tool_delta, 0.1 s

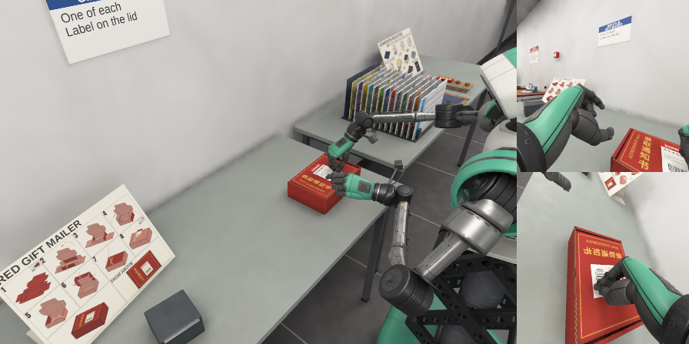R 268 841 1142, 5 100 1, -96 5 -28, 0, tips 15 50 120, 25 48 125, 5 47 124, -10 43 55, -23 42 50. L 215 742 953, -57 45 69, 76 61 23, 26, tips 15 -18 124, 15 -75 125, 6 -44 74, -10 -41 66, -21 -39 59. Base. Camera 930, -3 59 81, 100 6 0

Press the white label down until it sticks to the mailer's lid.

R500500507t497494501i501502501m501503502r500499504l501498504 L499497499501500500499t500500500m500500500r500500500l499500500 B500500500
